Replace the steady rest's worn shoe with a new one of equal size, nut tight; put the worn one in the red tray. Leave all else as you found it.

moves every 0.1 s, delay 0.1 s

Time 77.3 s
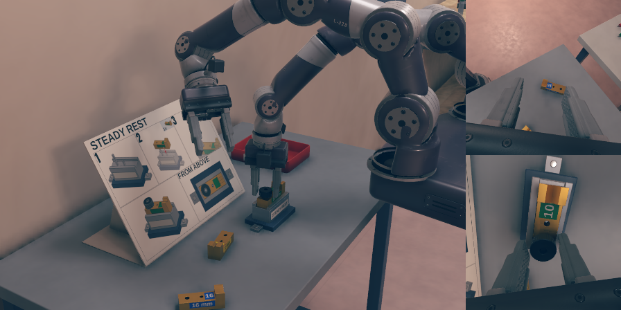C523 R521669577501600500599499488040e574567581 L492617523520570431404501472052e536545538

R502499500500443500500
R501499500500443501500
R501499500500443501500
R502499500500443500500
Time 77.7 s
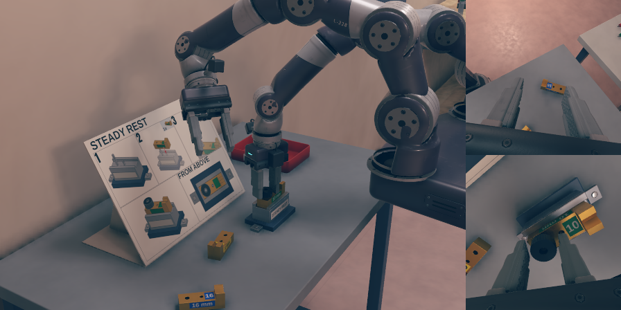C523 R521669577500600500575500566040e574567581 L492617523520570431404501472052e536545538

R502499500500446500500
R501499500500466500500
R501499500500487500500
hold
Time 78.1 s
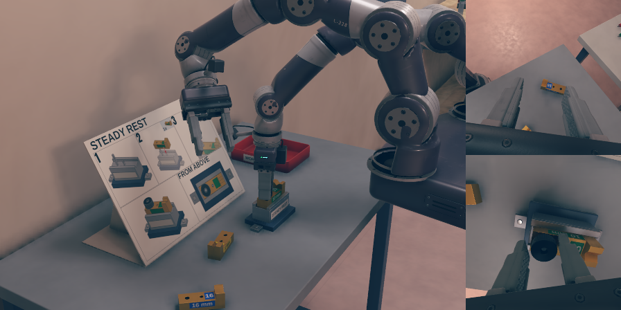C523 R521669577501600500514500599040e574567581 L492617523520570431404501472052e536545538

hold
hold
hold
R502499501
R502500501
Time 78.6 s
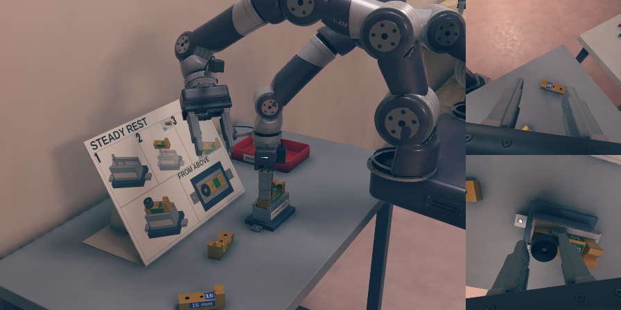C523 R521669577501600500513500599040e574567581 L492617523520570431404501472052e536545538

hold
hold
hold
R502499500500523501460
R502499500500546501500
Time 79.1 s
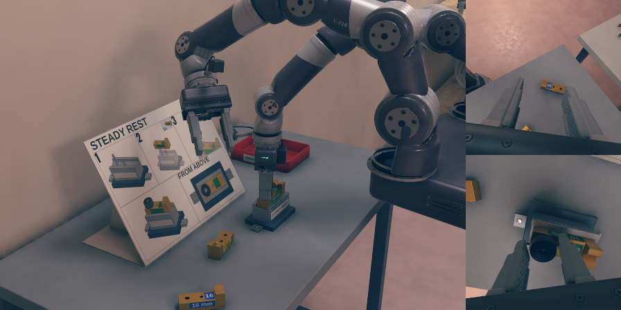C523 R521669577501600500513500599040e574567582 L492617523520570431404501472052e536545538

R502499500500557500500
R502499500500558500500
R502499500500557500500
R502499500499557500500
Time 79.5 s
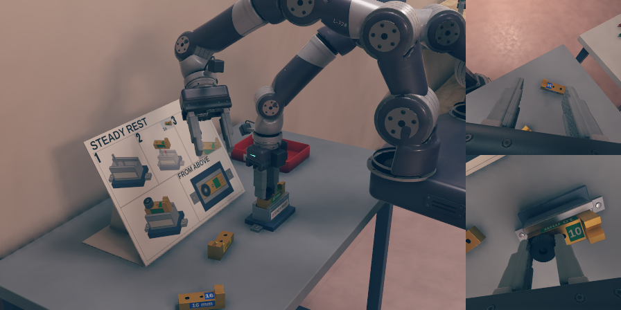C523 R521669577500600500577500564031e574567581 L491617523520570431404501472052e536545538

R502499500499557500500
R502499500499557500500
R502499500500557500500
R502499500500557500500
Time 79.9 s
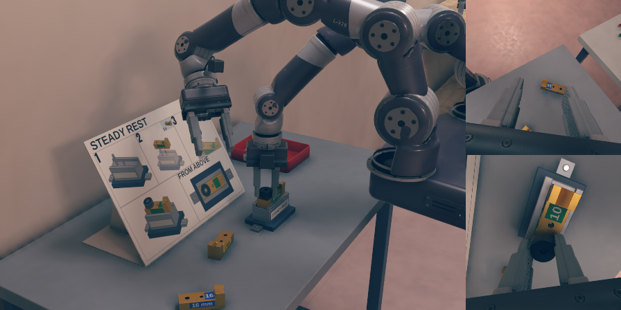C523 R521669577500600500599500487031e574567581 L491617523520570431404501472052e536545538

R502499500499557500500
R503499500499558501500
R503499500500557501500
R503499500500557500500
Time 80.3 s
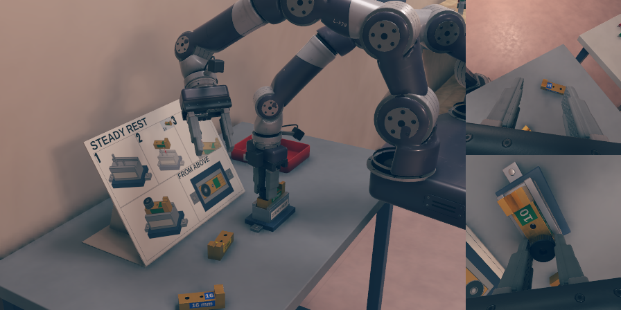C523 R521669577500600500556500417031e574567581 L491617523520570431404501472052e536545538

R503499500499557500500
R503499500499558500500
R503499500499557500500
R503499499499557500500
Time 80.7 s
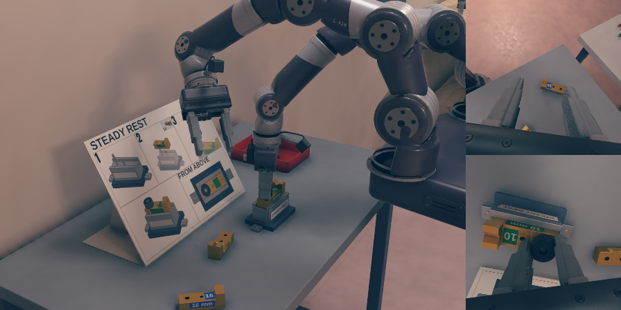C523 R521669577500600501476501403031e574567581 L491617523520570431404501472052e537545538

R503499499499557500500
R503499499499557500500
R503499499499557500500
R503499499499557501500
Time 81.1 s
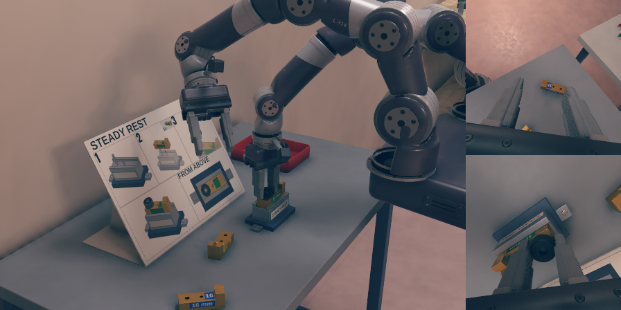C523 R521669577501600501412501452031e574567581 L491617523520570431404501472052e537545538

R502499499499557501500
R502499499499557501500
R502499499499557501500
R502499499499557501500
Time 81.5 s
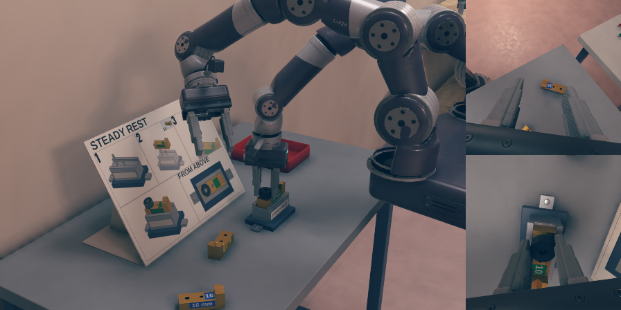C523 R521669577501600501406501533031e574567581 L492617523520570431404501472052e537545538

R502499499500557501500
R502499499500554501500
R502499499500534501500
R502499499500513501500
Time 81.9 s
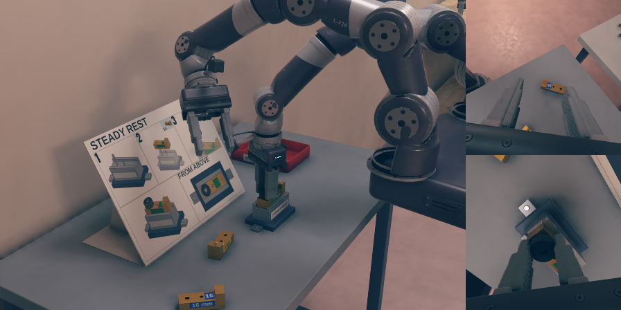C523 R521669577501600500460500591031e574567581 L491617523520570431404501472052e536545538

hold
hold
R502499499500476500510
R502499499500453500509
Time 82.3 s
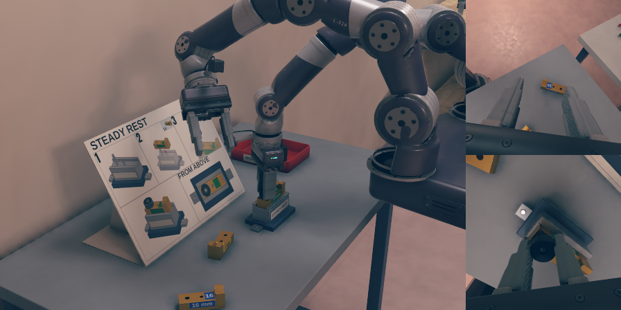C523 R521669577500600500471500596031e574567581 L491617523520570431404501472052e536545538

R501499500500443500500
R501499500500442501500
R501499501500442501500
R501499501500443500500
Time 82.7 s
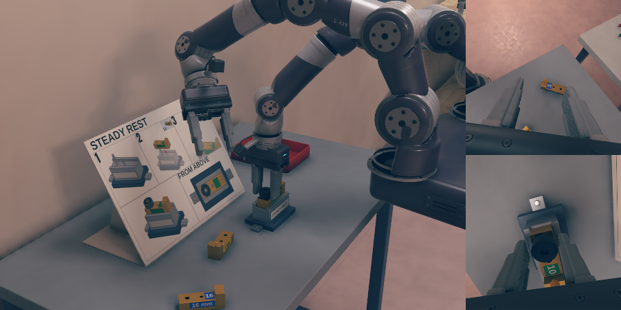C523 R521669577500600500413500550040e574567581 L492617523520570431404501472052e536545538

R501499500501443500500
R501499500501443500500
R502499500500443500500
R502499500500443500500
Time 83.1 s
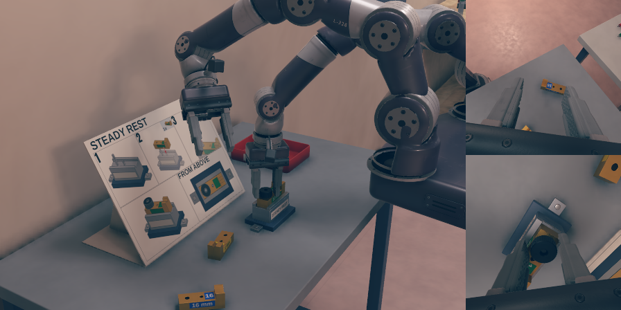C523 R521670577500600501405500469040e574567581 L492617523520570431404501472052e536545538

R502499500500443500500
R501499500500443500500
R501499500501443500500
R501499500501443500500
